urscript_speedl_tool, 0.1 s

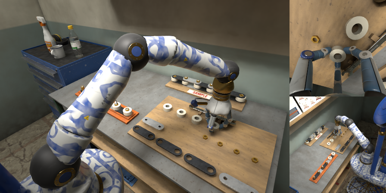R 254 515 489, 1 100 0, 63 -1 78, 35, tips 0 -27 146, 22 12 146, -21 12 146. Base. Camera 542, -4 58 82, 100 7 0

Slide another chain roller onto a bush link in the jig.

speedl(in_tool([-0.001, 0.001, -0.073, 0.00, 0.00, 0.00]), a=5)
rq_move(219)
set_thumb([0.000, 0.000, 0.000])
set_index([0.000, 0.000, 0.000])
set_middle([0.000, 0.000, 0.000])
set_base([0.000, 0.000, 0.00])
